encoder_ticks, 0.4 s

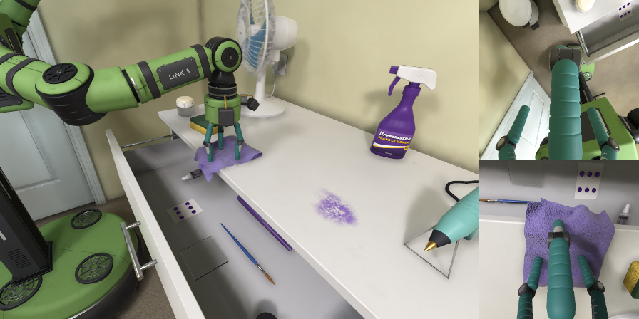R joints 68 60 -48 61 69 -105 137, 500 -518 220, -1 0 -100, -60 80 1, 65. L joints 138 -10 -109 33 140 -115 47, 451 -30 562, 0 0 -100, 0 -100 0, 102. Torso joints 595. Camera 240 -963 515, 49 70 -52, 83 -56 3
2818,2729,1507,2740,2828,857,3609,65,3621,1930,808,2420,3635,734,2578,102,595

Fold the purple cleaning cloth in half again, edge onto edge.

2824,2721,1501,2732,2822,858,3574,65,3620,1928,807,2415,3635,732,2576,102,595
